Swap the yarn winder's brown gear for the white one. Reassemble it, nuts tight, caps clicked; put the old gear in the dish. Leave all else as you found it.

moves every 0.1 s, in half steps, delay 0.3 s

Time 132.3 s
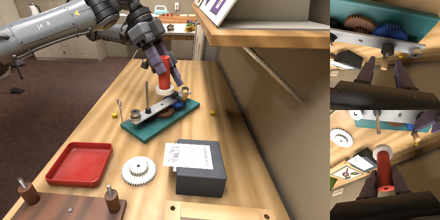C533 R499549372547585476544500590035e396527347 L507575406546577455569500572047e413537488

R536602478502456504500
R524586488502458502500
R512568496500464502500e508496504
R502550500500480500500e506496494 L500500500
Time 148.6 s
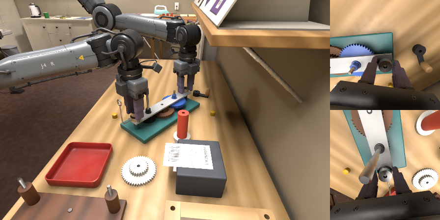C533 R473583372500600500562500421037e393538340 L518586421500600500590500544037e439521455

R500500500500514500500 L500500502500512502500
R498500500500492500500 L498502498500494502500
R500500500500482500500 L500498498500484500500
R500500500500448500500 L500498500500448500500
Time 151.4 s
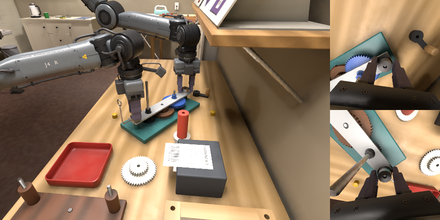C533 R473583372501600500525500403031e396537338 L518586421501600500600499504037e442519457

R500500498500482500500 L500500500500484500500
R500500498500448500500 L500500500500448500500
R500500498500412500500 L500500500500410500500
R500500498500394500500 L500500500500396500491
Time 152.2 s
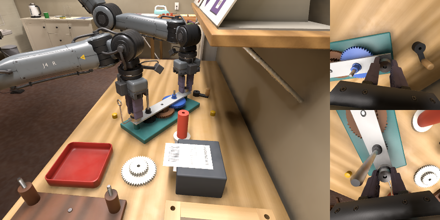C533 R473583372500600500571500429029e394538339 L518586421500600500584500554027e439520456

R500500500500400500510 L500500500500402500510
R500500500500444500508 L500500500500444500500
R498500500500494500500 L500500500500494498500
R498500500500548500500 L500500500500550498500
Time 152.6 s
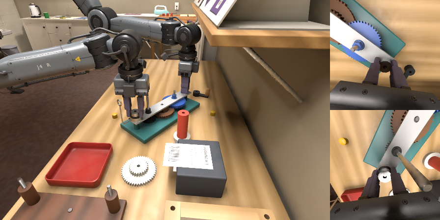C533 R473583372500600500600500504029e390539342 L518586421500600500517500598027e435524453

R500500500500590500500 L500500500500592500500
R502498500500608500500 L502500500500606500500
R500500500500610500500 L502498500500608500500
R500500500500608500500e516496488 L498500500500610500500e530478512
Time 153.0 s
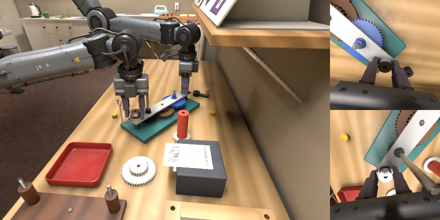C533 R473583372500600500600500503037e389539343 L518586421500600500518500598035e434524453

R500500500500608500500 L500500498500610500500
R500500500500608500500 L502500500500608502500
R500500498500600500483 L500500500500598502483
R500500500500558500500 L498500500500558500500
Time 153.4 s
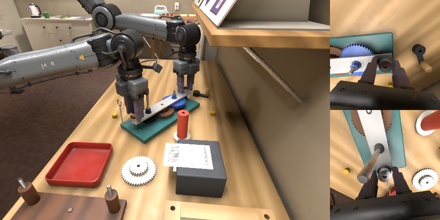C533 R473583372500600500562500422037e393538340 L518586421501600500590499543037e439521456

R500500502500514500500 L500500502500514500500
R498500500498494500500 L500500500500494500500
R500500498498484500500 L500500498500482500500
R500500498500448500500 L498500498500448500500
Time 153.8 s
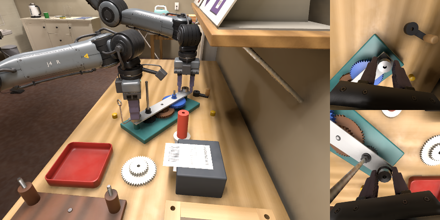C533 R473583372500600500510500400030e397537337 L518586421500600500599500488037e445516458

R500500498500410500500 L500500498500412500500
R500500498500396500500 L500500500500396500500
R500500500500394500500 L500500500498392500500
R500500500500392500500 L500500500498392500491
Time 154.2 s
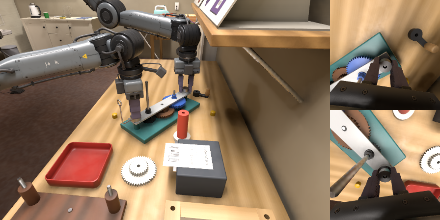C533 R473583372500600500538500407029e396537338 L518586421500600500599500517028e443517457

R500500500500394500500 L500500500500392500500
R500500500500394500500 L500500500500392500500
R500500500500402500510 L500500500500400500510
R500500500500442500508 L500500500500442500500
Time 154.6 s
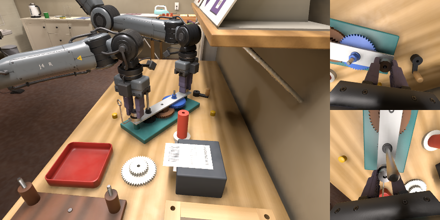C533 R473583372500600500593500464029e392538341 L518586421500600500555500583027e437522455

R498500500500494500500 L500500500500494500500
R498500500500550500500 L500500500500548500500
R498500500500590500500 L500500500500590500500
R502500500500606500500 L502500500500606500500
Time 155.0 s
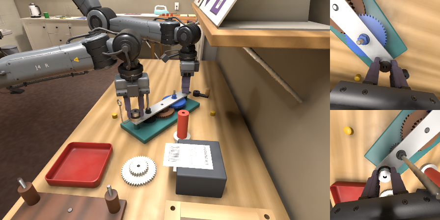C533 R473583372500600500598500519029e389539344 L518586421500600500503500600027e434524453

R502500500500610500500 L500500500500608500500
R500500500500610500500 L500500500500610500500
R498500500500608500500 L500500500500608500500
R500500500500608500500 L500500500500608502500
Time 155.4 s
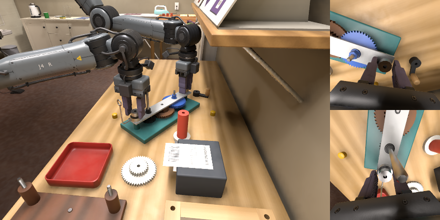C533 R473583372500600500588500453037e391538341 L518586421500600501564499577037e436522454

R500500500500600500483 L500500500500600502483
R502500500500558500500 L500500500500558500500
R500500500500514502500 L500500500500512500500
R498500500500494502500 L498502498500494502500
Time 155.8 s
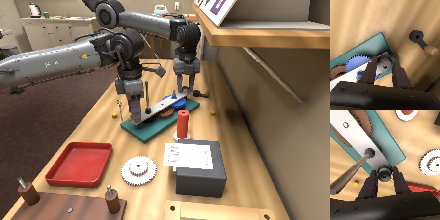C533 R473583372500600500525500403037e396537338 L518586421500600500600500504037e442518457

R500500498498482500500 L500500498500484500500
R500500498500448500500 L500500498498448500500
R500500498500412500500 L500500498498410500500
R500500498500396500500 L500500498500394500491
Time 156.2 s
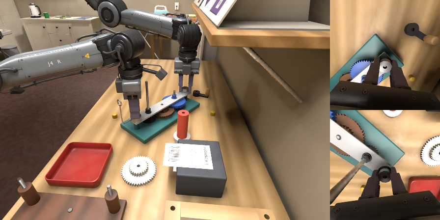C533 R473583372500600500513500401028e398536337 L518586421500600501600500491027e445516458

R500500498500392500500 L500500500500392500500
R500500500500392500500 L500500500500392500500
R500500500500394500500 L500500500500390500500
R500500500500394500500 L500500498500392500500
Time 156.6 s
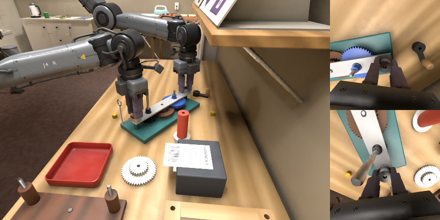C533 R473583372500600500571500430028e395538339 L518586421500600500584500554027e440520456

R500500498500400500500 L500500498500400500500
R500500498500438500500 L500500500500438500500
R498500500500480500500
hold
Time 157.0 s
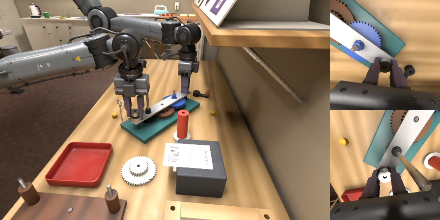C533 R473583372500600500600500503028e390539342 L518586421500600500518500598027e435524453

hold
R500500500500506500510 L500500500500504500510
R500500500500516500509 L500500500500514500500
R500500500500552500500 L500500500500552500500
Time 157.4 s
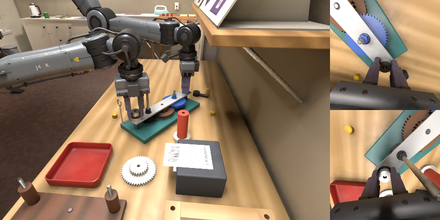C533 R473583372500600500598500522028e389539343 L518586421500600500500500600027e434524453

R500500500500590500500 L500500500500590500500
R500500500500608500500e512498488 L500500500500606500500
R500500500500610500500 L500500500500608500500
R500500500500608500500 L500500500500608500500
